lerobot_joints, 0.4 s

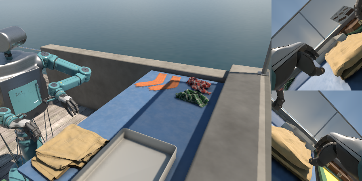R joints 90 62 -113 140 -18 -80 104, 512 -217 117, 65 1 -76, 76 1 65, 43, tips 15 18 124, 21 76 126, 4 76 125. L joints 77 27 -90 124 -7 -86 85, 537 19 125, 59 -11 -80, -79 16 -60, 44, tips 15 -17 124, 21 -76 125, 4 -76 125. Torso joints 232. Base. Camera 1315 -645 752, -42 78 -46, 89 46 -3
{"right_j1.pos": 90.3, "right_j2.pos": 61.6, "right_j3.pos": -112.6, "right_j4.pos": 139.9, "right_j5.pos": -18.5, "right_j6.pos": -79.7, "right_j7.pos": 104.0, "right_grip.pos": 45, "right_thumb_x.pos": 14.8, "right_thumb_y.pos": 17.7, "right_thumb_z.pos": 124.3, "right_index_x.pos": 21.2, "right_index_y.pos": 75.9, "right_index_z.pos": 125.5, "right_middle_x.pos": 4.2, "right_middle_y.pos": 76.0, "right_middle_z.pos": 125.4, "left_j1.pos": 77.0, "left_j2.pos": 27.0, "left_j3.pos": -89.5, "left_j4.pos": 123.9, "left_j5.pos": -7.1, "left_j6.pos": -86.3, "left_j7.pos": 85.4, "left_grip.pos": 45, "left_thumb_x.pos": 15.1, "left_thumb_y.pos": -17.5, "left_thumb_z.pos": 124.0, "left_index_x.pos": 21.2, "left_index_y.pos": -75.9, "left_index_z.pos": 125.3, "left_middle_x.pos": 3.8, "left_middle_y.pos": -76.2, "left_middle_z.pos": 125.3, "t1.pos": 232.2, "forward.pos": 0.0, "left.pos": 0.0, "turn_left.pos": 0.0}

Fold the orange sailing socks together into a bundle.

{"right_j1.pos": 98.7, "right_j2.pos": 52.3, "right_j3.pos": -106.2, "right_j4.pos": 137.1, "right_j5.pos": 4.5, "right_j6.pos": -83.3, "right_j7.pos": 99.4, "right_grip.pos": 45, "right_thumb_x.pos": 15.0, "right_thumb_y.pos": 17.4, "right_thumb_z.pos": 124.3, "right_index_x.pos": 21.1, "right_index_y.pos": 76.0, "right_index_z.pos": 125.5, "right_middle_x.pos": 4.3, "right_middle_y.pos": 76.1, "right_middle_z.pos": 125.4, "left_j1.pos": 84.2, "left_j2.pos": 33.3, "left_j3.pos": -82.4, "left_j4.pos": 115.2, "left_j5.pos": 13.0, "left_j6.pos": -72.1, "left_j7.pos": 76.6, "left_grip.pos": 45, "left_thumb_x.pos": 15.2, "left_thumb_y.pos": -17.2, "left_thumb_z.pos": 124.1, "left_index_x.pos": 21.2, "left_index_y.pos": -76.0, "left_index_z.pos": 125.3, "left_middle_x.pos": 3.8, "left_middle_y.pos": -76.3, "left_middle_z.pos": 125.2, "t1.pos": 231.9, "forward.pos": 0.2, "left.pos": 0.0, "turn_left.pos": 0.0}
